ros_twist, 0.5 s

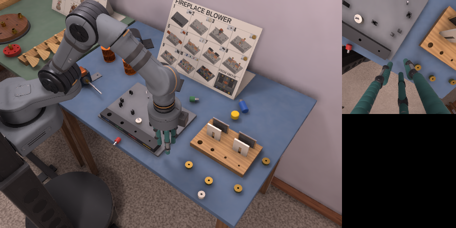R 295 -434 84, 0 1 -100, 97 -26 0, 39. Base. Camera -144 -841 940, 49 43 -76, 62 -78 -3

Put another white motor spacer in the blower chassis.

twist: {linear: {x: -0.065, y: -0.244, z: -0.018}, angular: {x: 0.00, y: 0.00, z: 0.00}}
gripper: {position: 0.039}
cmd_vel: {linear: {x: 0.000, y: 0.000}, angular: {z: 0.000}}
